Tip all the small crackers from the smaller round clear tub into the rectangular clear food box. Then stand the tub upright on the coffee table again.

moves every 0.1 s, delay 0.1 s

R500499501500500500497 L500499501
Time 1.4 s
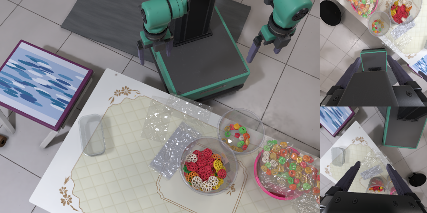C568 R500739387500600500594500535080e492691459 L581716377500600500406500465080e638662424

R505500499499497500500 L504499502
R514500497498493499493 L510499505
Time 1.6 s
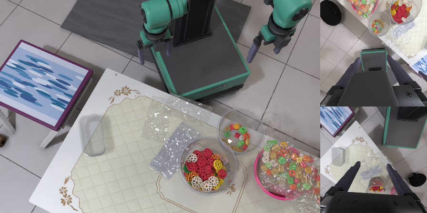C568 R501739387500600500593500536077e491691459 L581716377500600500406500465080e638662424

R523501494497489499500 L514499507
R529501492495486499497 L515500507
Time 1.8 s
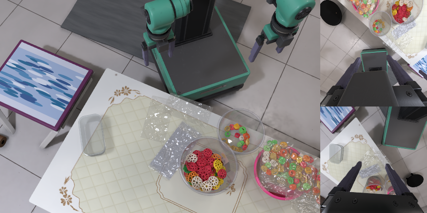C568 R507740385501600497589501546070e491692458 L585716378500600500406500465080e641662426

R533502491495484498500 L515500506
R534503491495484498497 L515499506
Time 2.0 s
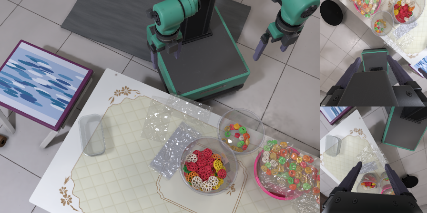C568 R513740383502600494584501554070e490692456 L588716379500600500406500465080e643662428

R533504491495484498500 L515500507
R533504491495483498497 L514500507
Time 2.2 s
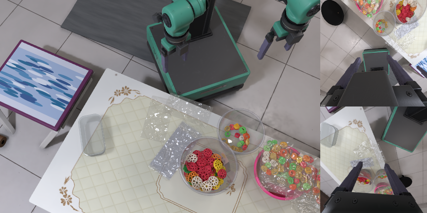C568 R522741380505599490575503566064e490693454 L592716381500600500406500465080e646662430

R534504491495483497500 L514499507
R534504491495484497496 L515499506
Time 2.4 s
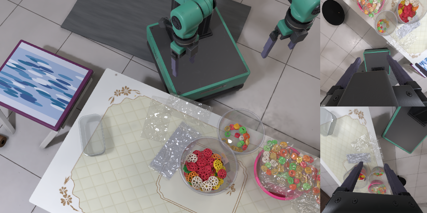C568 R527742379507599488568504573064e490694450 L594716382500600500406500465080e648662433

R533505491495484498500 L515499506
R533506491495484498497 L514499507
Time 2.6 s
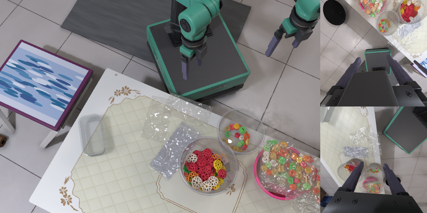C568 R537744376510598485556507582057e491695447 L598716383500600500406500465080e650661435

R534506491495484498500 L514500507
R534506491495483498497 L515500506
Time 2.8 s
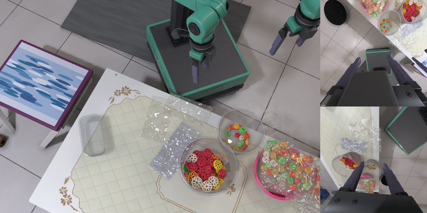C568 R544745374513598483546509588054e492696443 L601716384500600500406500465080e652661437

R533507491495483497500 L515499506
R533507491495484497497 L514499507
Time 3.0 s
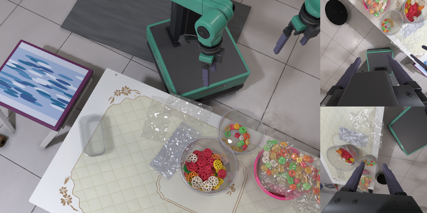C568 R549747372516597482537511592054e493697439 L604716385500600500406500465080e654660440

R534507491495484497500 L514500507
R534508492495483498496 L514500506
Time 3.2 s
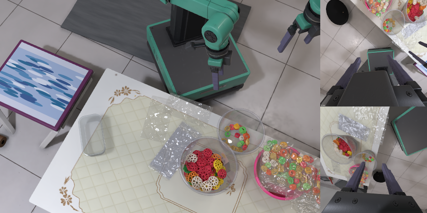C568 R559749369521596480523515596047e495697435 L608716387500600500406500465080e656660442

R534509492495483498500 L514499506
R534509491495484497497 L514499507
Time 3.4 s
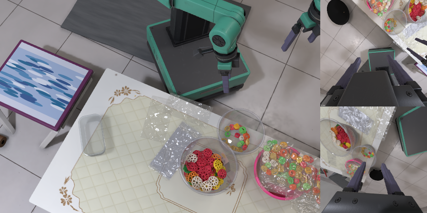C568 R566751367524595480511518598044e498698431 L611716388500600500406500465080e658659445

R530507492496486497500 L514499507
R524506495497488498500 L514499506
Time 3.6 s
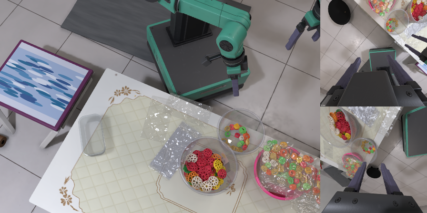C568 R572753365527594480501521598044e501698427 L614716389500600500406500465080e659658447

R515504497497492499500 L510499505
R506501499 L504500503
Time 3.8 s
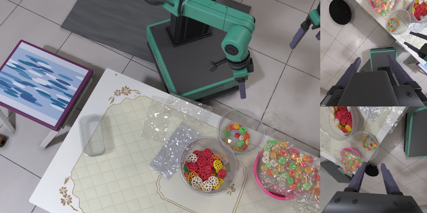C568 R575754365528594480496522597044e502698426 L616716390500600500406500465080e660658450

hold
hold
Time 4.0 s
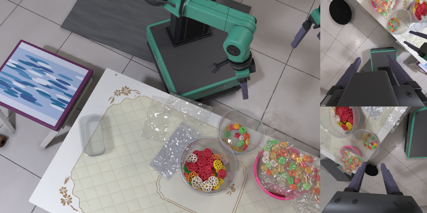C568 R575754364529594479496523597044e502698425 L616716390500600500406500465080e660658450

hold
hold
hold
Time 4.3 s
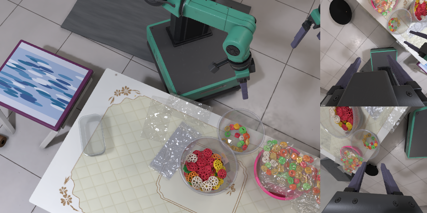C568 R575754364529594479496523597044e502698426 L616716390500600500406500465080e660658450

R499499501 L499498501
hold
hold
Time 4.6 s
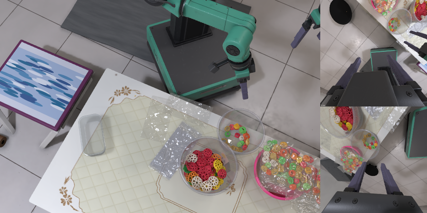C568 R575754365529594479496523597044e502698426 L616716390500600500406500465080e660657450

hold
R500501501 L500502501
R500507501e502508501 L500507501e501504499
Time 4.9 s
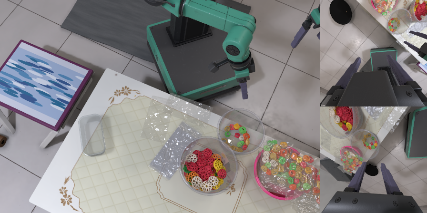C568 R575754365529594479496523597044e502698426 L616716390500600500406500465080e660658450

R500514501e502517501 L500514501e501512499
R499521500e501522500 L500520500e500520500
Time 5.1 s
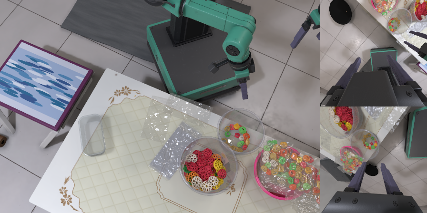C568 R575756365529594479496523597044e503701426 L616719390500600500406500465080e661660450

R499525500e501522500 L499525500e499524500
R499525500e501521500 L499525501e499523500
